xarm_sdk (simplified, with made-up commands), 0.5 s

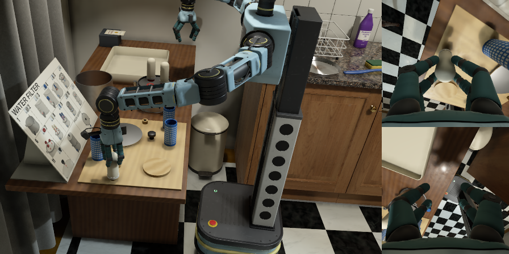R 379 -295 1042, 0 1 -100, -87 -49 0, 55, tips 18 -36 131, 19 36 131, -19 36 131, -19 -36 131. L 510 511 894, 0 -1 -100, 51 -86 0, 21, tips 19 18 131, 19 -19 131, -19 -20 131, -19 19 131. Base. Camera 193 1479 1681, 6 -84 -54, -99 -12 7
right.set_servo_cartesian([378.6, -295.5, 1041.6, -179.7, 0.2, -61.0])
right.set_gripper_position(421)
right.move_thumb(18.2, -36.0, 131.0)
right.move_index(18.6, 35.6, 130.9)
right.move_middle(-18.6, 35.9, 130.8)
right.move_ring(-18.6, -36.1, 130.6)
left.set_servo_cartesian([509.9, 510.6, 893.6, 179.8, 0.3, 30.4])
left.set_gripper_position(157)
left.move_thumb(18.9, 17.9, 131.3)
left.move_index(18.6, -18.9, 131.0)
left.move_middle(-18.6, -19.8, 131.2)
left.move_ring(-18.6, 18.9, 131.2)
base.move(0.0, 0.0, 0.0)

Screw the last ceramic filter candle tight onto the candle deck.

right.set_servo_cartesian([378.5, -295.5, 1041.6, -179.6, 0.3, -61.0])
right.set_gripper_position(423)
right.move_thumb(18.5, -35.3, 130.8)
right.move_middle(-18.6, 35.5, 130.9)
right.move_ring(-18.6, -36.4, 130.6)
left.set_servo_cartesian([509.8, 510.8, 893.5, 179.8, 0.3, 30.4])
left.set_gripper_position(0)
left.move_thumb(19.0, 8.6, 128.8)
left.move_index(18.6, -5.8, 126.5)
left.move_middle(-18.6, -5.6, 126.8)
left.move_ring(-18.6, 5.6, 126.7)
base.move(0.0, 0.2, 0.0)
